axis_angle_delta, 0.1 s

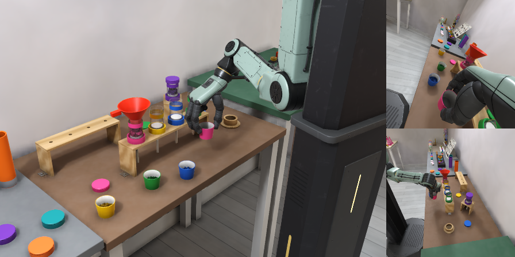R 354 52 125, -9 2 -100, 17 99 0, 44, tips 20 23 149, 31 87 150, 8 87 150, -13 52 67. Camera -603 738 733, 74 -49 -47, -54 -84 2

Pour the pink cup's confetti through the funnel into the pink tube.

position: -0.1 0.0 -4.6; rotation: -0.54 -0.83 -0.14 0.6; gripper: 2.9; thumb: 0.0 0.9 -0.1; index: 0.0 -0.3 0.0; middle: 0.0 -0.6 -0.2; ring: 0.0 0.0 0.0
